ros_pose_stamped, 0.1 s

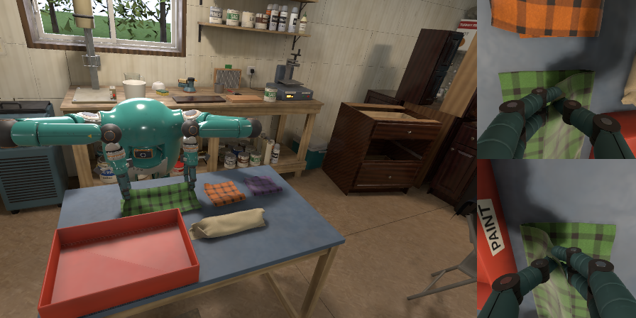R 448 -107 75, 23 14 -96, -97 -2 -24, 0, tips 0 -6 146, 12 2 147, -12 4 148. L 439 137 72, 23 -3 -97, 97 2 23, 0, tips 0 4 145, 12 -2 147, -12 -2 147. Base. Camera 1330 -113 689, -79 40 -46, 40 91 11
right_pose: {position: {x: 0.4480, y: -0.1074, z: 0.0751}, orientation: {x: -0.715, y: 0.686, z: -0.035, w: 0.131}}
right_gripper: {position: 0.0000}
right_thumb: {thumb_x: 0.0000, thumb_y: -0.0059, thumb_z: 0.1455}
right_index: {index_x: 0.0115, index_y: 0.0019, index_z: 0.1466}
right_middle: {middle_x: -0.0115, middle_y: 0.0038, middle_z: 0.1480}
left_pose: {position: {x: 0.4386, y: 0.1371, z: 0.0718}, orientation: {x: 0.696, y: 0.709, z: 0.071, w: 0.095}}
left_gripper: {position: 0.0000}
left_thumb: {thumb_x: 0.0000, thumb_y: 0.0044, thumb_z: 0.1446}
left_index: {index_x: 0.0115, index_y: -0.0022, index_z: 0.1469}
left_middle: {middle_x: -0.0115, middle_y: -0.0023, middle_z: 0.1470}
base: {forward: 0.0000, left: 0.0000, turn_left: 0.000}

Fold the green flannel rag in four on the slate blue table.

right_pose: {position: {x: 0.4359, y: -0.1075, z: 0.0651}, orientation: {x: -0.714, y: 0.684, z: -0.046, w: 0.140}}
right_thumb: {thumb_x: 0.0000, thumb_y: 0.0182, thumb_z: 0.1319}
right_index: {index_x: 0.0115, index_y: -0.0175, index_z: 0.1360}
right_middle: {middle_x: -0.0115, middle_y: -0.0173, middle_z: 0.1361}
left_pose: {position: {x: 0.4265, y: 0.1370, z: 0.0628}, orientation: {x: 0.695, y: 0.707, z: 0.080, w: 0.105}}
left_thumb: {thumb_x: 0.0000, thumb_y: -0.0169, thumb_z: 0.1320}
left_index: {index_x: 0.0115, index_y: 0.0170, index_z: 0.1360}
left_middle: {middle_x: -0.0115, middle_y: 0.0171, middle_z: 0.1359}
base: {forward: 0.0000, left: 0.0002, turn_left: 0.000}
